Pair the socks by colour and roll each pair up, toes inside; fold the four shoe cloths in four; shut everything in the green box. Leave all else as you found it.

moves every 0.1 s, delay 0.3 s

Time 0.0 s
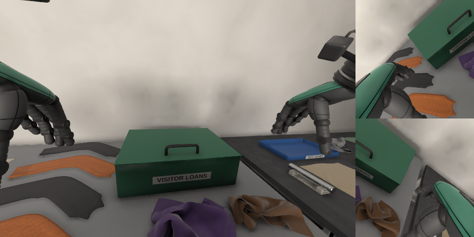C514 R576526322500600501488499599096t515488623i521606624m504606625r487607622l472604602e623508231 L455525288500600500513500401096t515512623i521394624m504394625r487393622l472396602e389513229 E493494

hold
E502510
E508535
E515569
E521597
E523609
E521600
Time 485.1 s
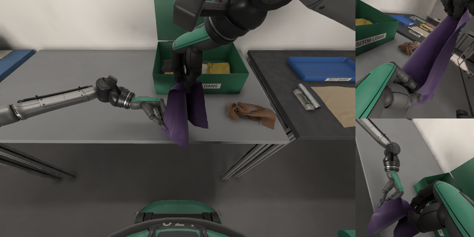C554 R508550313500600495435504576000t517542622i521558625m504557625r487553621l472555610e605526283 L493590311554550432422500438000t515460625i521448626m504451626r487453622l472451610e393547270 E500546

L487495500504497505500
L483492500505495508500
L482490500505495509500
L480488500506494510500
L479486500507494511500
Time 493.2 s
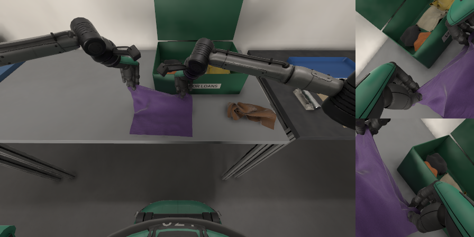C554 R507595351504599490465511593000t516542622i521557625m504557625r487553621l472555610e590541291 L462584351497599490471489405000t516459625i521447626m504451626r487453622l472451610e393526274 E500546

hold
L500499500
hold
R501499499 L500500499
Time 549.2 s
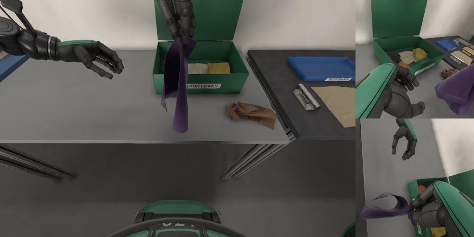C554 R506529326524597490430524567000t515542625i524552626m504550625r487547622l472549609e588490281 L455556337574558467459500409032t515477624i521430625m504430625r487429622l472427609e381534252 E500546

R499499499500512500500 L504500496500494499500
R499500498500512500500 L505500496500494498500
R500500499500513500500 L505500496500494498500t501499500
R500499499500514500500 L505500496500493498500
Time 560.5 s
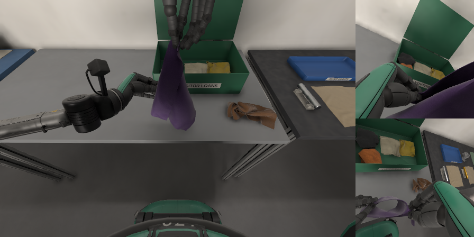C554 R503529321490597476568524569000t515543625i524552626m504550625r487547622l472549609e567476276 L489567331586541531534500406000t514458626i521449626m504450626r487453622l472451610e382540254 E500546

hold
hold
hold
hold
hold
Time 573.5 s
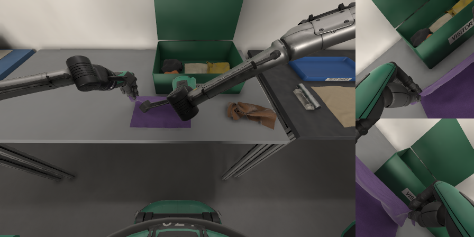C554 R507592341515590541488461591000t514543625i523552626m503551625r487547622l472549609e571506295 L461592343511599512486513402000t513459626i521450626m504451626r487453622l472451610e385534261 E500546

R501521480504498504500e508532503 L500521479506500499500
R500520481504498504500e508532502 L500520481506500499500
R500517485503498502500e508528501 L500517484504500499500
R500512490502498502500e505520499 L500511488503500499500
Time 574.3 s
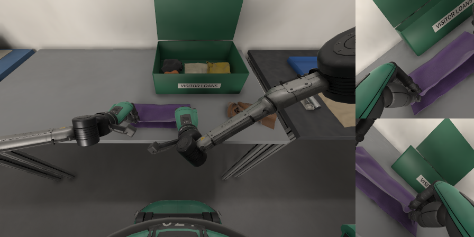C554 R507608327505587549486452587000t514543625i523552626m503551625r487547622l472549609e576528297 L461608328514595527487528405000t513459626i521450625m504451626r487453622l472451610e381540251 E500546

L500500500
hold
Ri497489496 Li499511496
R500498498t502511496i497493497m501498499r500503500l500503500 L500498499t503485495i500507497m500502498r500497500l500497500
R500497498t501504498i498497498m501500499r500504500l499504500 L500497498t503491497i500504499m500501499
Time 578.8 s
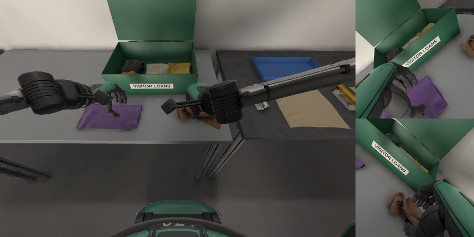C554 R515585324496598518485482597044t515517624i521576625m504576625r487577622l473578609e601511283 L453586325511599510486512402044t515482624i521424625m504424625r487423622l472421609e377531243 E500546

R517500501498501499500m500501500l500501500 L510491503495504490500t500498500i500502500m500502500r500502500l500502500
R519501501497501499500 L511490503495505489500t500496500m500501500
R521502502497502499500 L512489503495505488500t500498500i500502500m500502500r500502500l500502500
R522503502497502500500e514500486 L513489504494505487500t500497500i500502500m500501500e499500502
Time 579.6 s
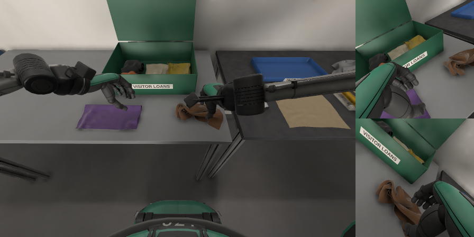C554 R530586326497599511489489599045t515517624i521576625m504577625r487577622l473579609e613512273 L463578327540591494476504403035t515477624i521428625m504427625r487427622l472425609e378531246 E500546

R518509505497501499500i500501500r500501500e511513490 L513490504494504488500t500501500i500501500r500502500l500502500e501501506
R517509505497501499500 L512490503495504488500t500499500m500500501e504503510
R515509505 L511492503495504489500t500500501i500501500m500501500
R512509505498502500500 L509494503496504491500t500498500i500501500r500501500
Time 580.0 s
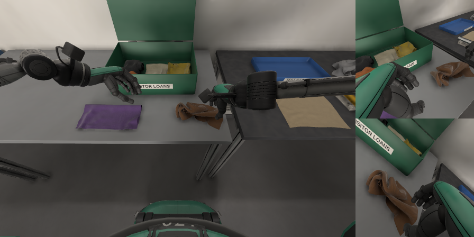C554 R538589327499600506491494599045t515517624i521576625m504577625r487577622l473579609e616514270 L468573329555582484469501405031t515475624i521430625m504429625r487428622l472426609e379531248 E500546

R509506504 L507494502497503493500t500493498i500504499m500503499
R505504502499501499500 L504496501498501496500t500501500i500501500m500501500
Li500499500
R500500500500500500500 Lt500504501
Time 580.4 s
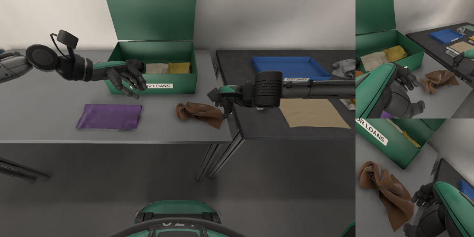C554 R544593329499600502493498600046t515517624i521577625m504577625r487578622l473579609e620518266 L473569329566571474463500407028t515473624i521431625m504430625r487430621l472428609e380532253 E500546

hold
hold
R499512500r500499500
R499524500t500501500
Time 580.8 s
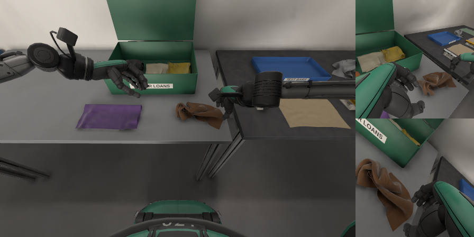C554 R545594329500600502493498600046t515517624i521577625m504577625r487578622l473579609e619519266 L474569330566570474463500407030t515475624i521431625m504431625r487430621l472428609e381532253 E500546

R498530501i500499500m500499500
R498529502
R499524502
R500518503
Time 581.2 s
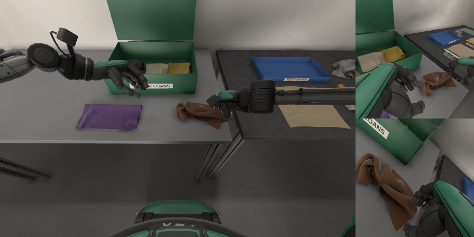C554 R544600330500600502493498600045t515517624i521577625m504577625r487577622l473579609e619521268 L474569330566570474464500407030t515475624i521431625m504431625r487430621l472428609e381532253 E500546

R499513503
R500509503
R500504501
Rt500503500i500497500m500498500r500497500l500499500
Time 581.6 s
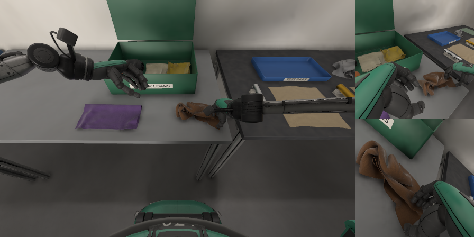C554 R544610331500600502493498600044t515517624i521576625m504576625r487577622l473579609e616525271 L474569330566570474464500407030t515475624i521431625m504431625r487430621l472428609e381532253 E500546

Rt501503500i500498500m500499500r500494500l500494500
Rt501509499i500495499m500498499
Rt501515498i500493499m500496499r500496500l500494500
Rt501514498r500497500
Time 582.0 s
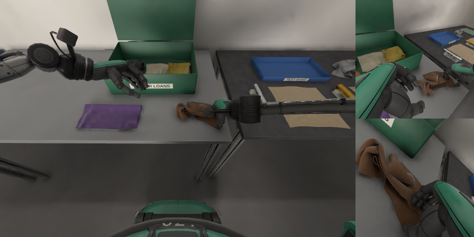C554 R544611331499600502493498600043t515517624i521575625m504575625r487574622l473577609e616526272 L474569330566570474464500407030t515475624i521431625m504431625r487430621l472428609e381532253 E500546

Rt501510499i500495500m500496500r500497500l499497500
Rt501506499i500495499m500496500r500496500l499496500
Rt500505499i500495499m500496500r500496500l500496500
Rt500505499i500495499m500496500r500496500l500496500
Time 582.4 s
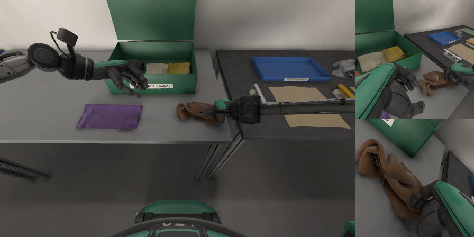C554 R544611331499600502493498600023t516531622i521568625m504571624r487569622l473571609e616526272 L474569330566570474464500407030t515475624i521431625m504431625r487430621l472428609e381532253 E500546

Ri500496500m500497500r500496500l500497500
Rt500503500m500497500l500497500
R500501500500500500500t500503500i500497500r500497500l500497500
Rt500504499i500497499m500497500r500497500l500497500
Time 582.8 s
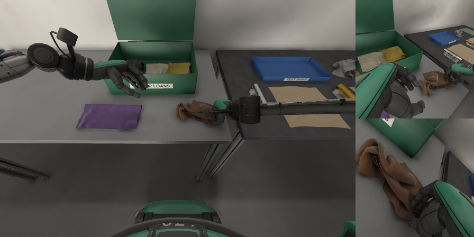C554 R544612331499600502493498600014t516536621i521563624m504566624r487565622l472567610e616526272 L474569330566570474464500407030t515475624i521431625m504431625r487430621l472428609e381532253 E500546

Rt500504499i500496499m500497500l500497500
R501501499500500500500m500497500r500498500
Ri500497500r500498500l500498500
Rt500503500
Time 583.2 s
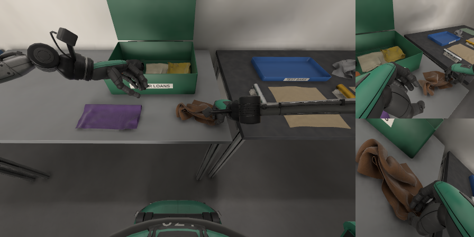C554 R544612332499600503493497600008t516539621i521561624m504563624r487561622l472563610e616526272 L474569330566570474464500407030t515475624i521431625m504431625r487430621l472428609e381532253 E500546

Ri500497500m500499501r500498500l500498500
Rt500504499i500496499m500498500
Rm500497500r500498500l500498500
Rt500504499i499496499r500498500l500498500
hold
Rt501505499m500498500
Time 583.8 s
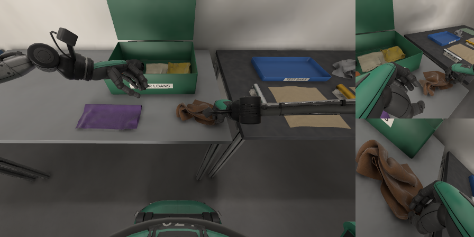C554 R544612332499600503493497600003t516541621i521558624m504559624r487557622l473559610e616526272 L474569330566570474464500407030t515475624i521431625m504431625r487430621l472428609e381532253 E500546

Ri500496499r500499500l500499500
Rm500497499
Rt501505498r500498500l500498500
R500500499t501506498i500495499
R500498499
R500496500
R499494501m500497500
R498491500t500506498l500499500
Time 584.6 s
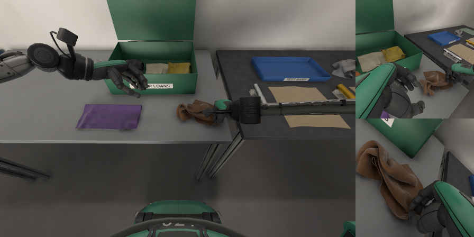C554 R544611331499600503493497600002t516541622i521557624m504559624r487555622l473557610e616526272 L474569330566570474464500407030t515475624i521431625m504431625r487430621l472428609e381532253 E500546

R496489500i500496499m500497500r500499500
R495485500t500506498i500495499e497491502
R493480501l500499500
R491474501t500507498m500497499r500499500
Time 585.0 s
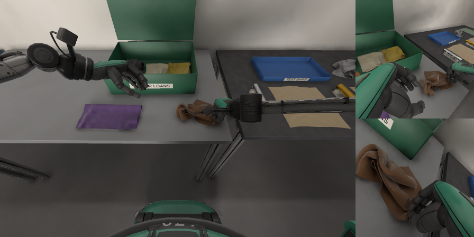C554 R543609331499600503493497600000t516542622i521556624m504557624r487554622l473556610e616525272 L474569330566570474464500407030t515475624i521431625m504431625r487430621l472428609e381532253 E500546

R490473500i499495498l500499500
R493482500r500498500l500499500
Ri499494498m501496499
Rl500499500
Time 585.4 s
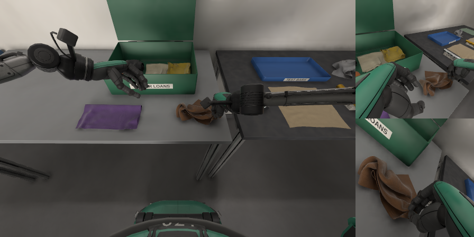C554 R540599332499600503493497600000t516542622i521555625m504556625r487553622l473555610e615521272 L474569330566570474464500407030t515475624i521431625m504431625r487430621l472428609e381532253 E500546

hold
Rt501506498i500495499
Rt501505499i500496499m500497499l500499500
R498496501t500503499i500497499m500498499r500499500
R493489501t500502500i500498499
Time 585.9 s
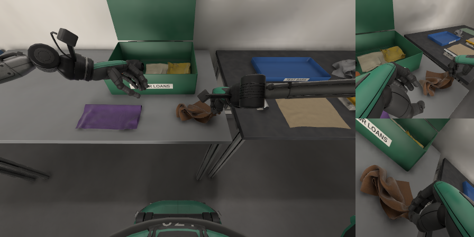C554 R539597332499600503493497600000t515542622i521554625m504556625r487551622l473553610e615520272 L474569330566570474464500407030t515475624i521431625m504431625r487430621l472428609e381532253 E500546

R488482502t500501500l500499500
R486478502t500499500i501500500e491487507
R485475502i500501501m500499500e491486507
R485470501t500498500e491484506
R486469500499500500500t500498501
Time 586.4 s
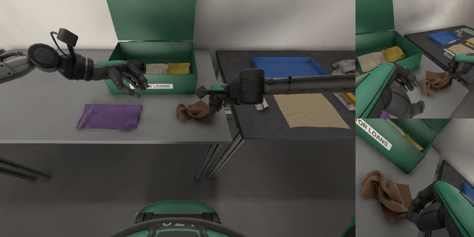C554 R536592332499600503493497600000t515542623i521553624m504555625r487550622l473553610e614518274 L474569330566570474464500407030t515475624i521431625m504431625r487430621l472428609e381532253 E500546

R486464501
R487465500499500500500t500498501i500502500m500502500r500506500l499505500
R488462500l500504499
R490461500l500505500e492481499
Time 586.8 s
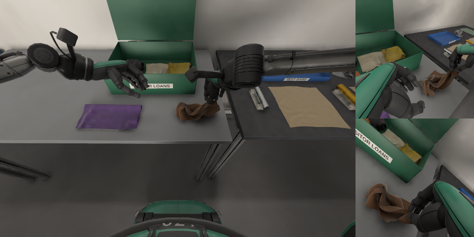C554 R530580333499600503493497600000t515540623i521554625m504555625r487550622l473552610e610512276 L474569330566570474464500407030t515475624i521431625m504431625r487430621l472428609e381532253 E500546

R491460500t500499500r500502500l500504500
R492460499499500500500
R493461498
R494463498
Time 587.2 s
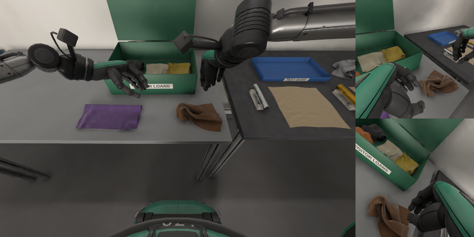C554 R524562333500600502493498600003t515538624i521556625m504556625r487556622l473557609e606503276 L474569329566570474464500407030t515475624i521431625m504431625r487430621l472428609e381532253 E500546

R495465499e494485497
R496467498e494485496
R497469498
R498474498499500500500
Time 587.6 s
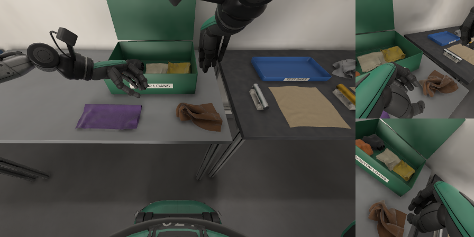C554 R521545332499600501493499600004t515537624i521556625m504557625r487556622l473559609e604497275 L474569330566570474464500407030t515475624i521431625m504431625r487430621l472428609e381532253 E500546

R498476499
R499483499
hold
R500499499
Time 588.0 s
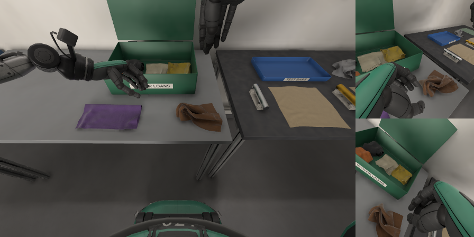C554 R520534331499600500493500600004t515537624i521556625m504557625r487556622l473559609e602494274 L474569330566570474464500407030t515475624i521431625m504431625r487430621l472428609e381532253 E500546

R500500500
hold
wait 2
R502506499500496500500t500499500i500501500m500501500r500501500l500501500
R503513498500492500500t500498500i500502500m500502500r500503500l500502500
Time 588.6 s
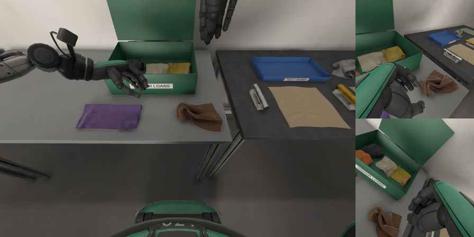C554 R520530331499600500493500600004t515537624i521556625m504557625r487556622l473559609e601493274 L474569330566570474464500407030t515475624i521431625m504431625r487430621l472428609e381532253 E500546

R504518497500490500500
R505520497500490500500t500497500i500503500m500503500r500503500l500503500e513511495
R506522496500488500500l500502500e515512493
R505523496501487500500t500497500i500503500m500503500r500502500l500502500
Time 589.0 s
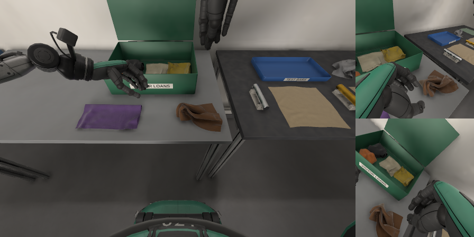C554 R521535330500600500484500599007t515536624i521558625m504558625r487559622l473561609e605496274 L474569330566570474464500407030t515475624i521431625m504431625r487430621l472428609e381532253 E500546

R506525496500486501500r500502500l500502500
R506527496500485501500t500497500i500503500m500503500r500503500l500503500
R507529496500485500500t500497500r500503500
R507530495500484500500t500497500i500503500m500503500r500503500l500503500
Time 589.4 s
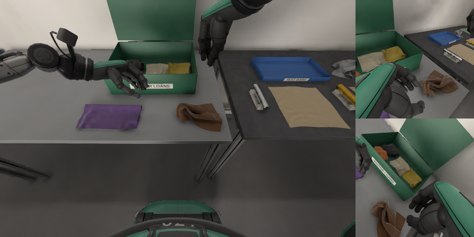C554 R523544329500600500468500595013t515533624i521561625m504561625r487561622l473563609e609500272 L474569330566570474464500407030t515475624i521431625m504431625r487430621l472428609e381532253 E500546

R507530495500484501500t500497500i500503500r500503500l500503500
R507531495500483501500t500497500i500503500m500503500e511516491
R507531495501483500500t500497500i500503500m500503500r500503500l500503500
R507531495501483500500
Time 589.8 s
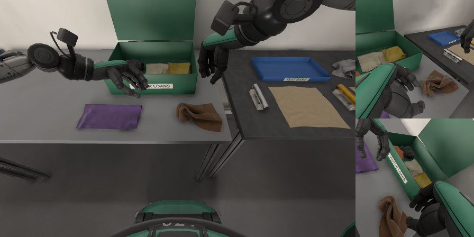C554 R526558327499600500444500583020t515529624i521564625m504564625r487565622l473567609e617511268 L474569330566570474464500407030t515475624i521431625m504431625r487430621l472428609e381532253 E500546

R507531495500483501500t500497500i500503500m500503500r500503500l500503500
R508531496500483501500r500503500
R508531496500484500500t500496500i500504500m500503500r500504500l499503500
R507530495500484500500
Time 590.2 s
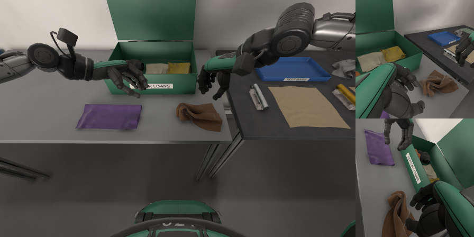C554 R529571325499600500425499566026t515526624i521567625m504568625r487568622l473570609e620518265 L474569330566570474464500407030t515475624i521431625m504431625r487430621l472428609e381532253 E500546

R507529495501484500500t501496500i500503500m500503500r500503500l500504500
R506528496501485501500i500502500m500503500l500503500e500508500
R506526496500486501500t500497500i500503500m500503500r500503500l500503500
R506524496500486500500m500503500l500502500
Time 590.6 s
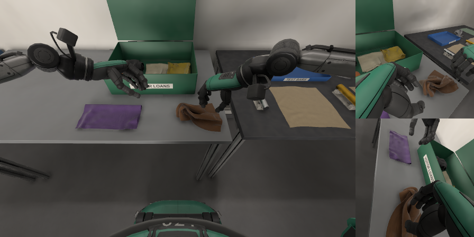C554 R532583323499600500413499548033t514523624i521571625m504570625r487572622l472573609e621523264 L474569330566570474464500407030t515475624i521431625m504431625r487430621l472428609e381532253 E500546

R505523496500487500500t500497500i500502500r500502500l500502500
R505520498501488500500i500502500m500503500r500502500l500503500
R504518498501490500500t500498500i500502500
R503517498500492500500
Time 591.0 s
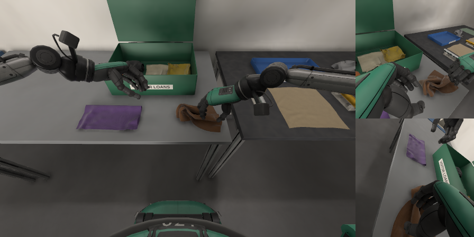C553 R534596322498600500404498527040t515520624i521574625m504574625r487575622l473577609e621528265 L474570330566570474464500407030t515475624i521431625m504431625r487430621l472428609e381533253 E500546

R502521500500495500500
R501525503
R501521505
R501512506
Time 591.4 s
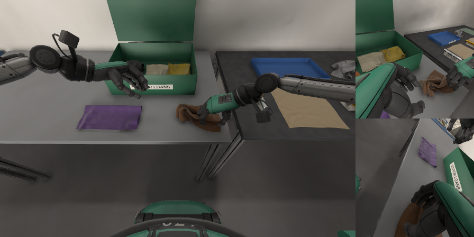C553 R536603321498600500401498515044t515518624i521576625m504577625r487576622l473579609e620531266 L474569330566570474464500407030t515475624i521431625m504431625r487430621l472428609e381533253 E500546

hold
R500501501
hold
hold
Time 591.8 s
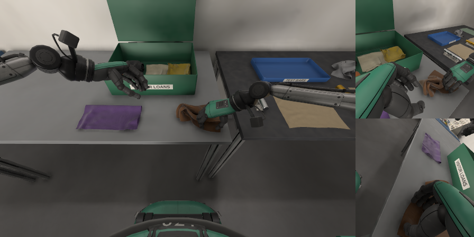C553 R536611323498600500401498515044t515518624i521576625m504577625r487576622l473579609e619535268 L474569330566570474464500407030t515475624i521431625m504431625r487430621l472428609e381533253 E500546

R502502500
R504505500e501498500
R504504500
Rt500501500i500498500m500497500r500498500l500498500
Rt500504500i500497500m500499500r500494500l500494500
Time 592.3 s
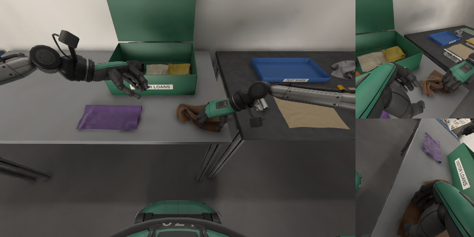C553 R536611324498600500401498515044t515518624i521576625m504577625r487576622l473579609e618535268 L474569330566570474464500407030t515475624i521431625m504431625r487430621l472428609e381533253 E500546

Rt500509499i500494499m500498499 L501500500
Rt501514498i500492499m500497499l500495500
Rt501513498m500496500r500497500l500497500
Rt501509498i500495499m500496500r500497500l500497500
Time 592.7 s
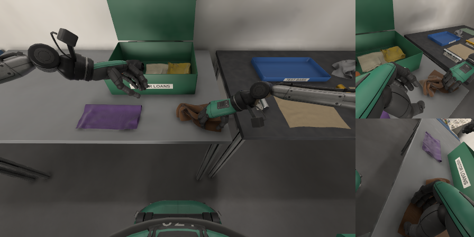C554 R537611324498600500401498515040t516520624i521575625m504575625r487574622l473577609e619534268 L474569330566570474464500407030t515475624i521431625m504431625r487430621l472428609e381532253 E500546

Rt500506499i500496499m500496500r500496500l500496500
Rt500504499i500496499m500496499r500496500l500496500
Rt500504500i500496500m500496500l500496500
Rm500497500r500497500l500497500
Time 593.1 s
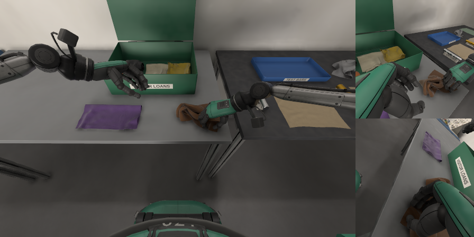C554 R537612323498600500401498515019t517534622i521566624m504571624r487569622l473571609e619534268 L474569330566570474464500407030t515475624i521431625m504431625r487430621l472428609e381532253 E500546

Rt500503500i500497500m500497500r500497500l500497500
Rt500503500i500497500m500497500r500496500l500497500
Rt500503499i500497500m500497500l500497500
Rt500503499i500497500m500497500r500497500l500497500
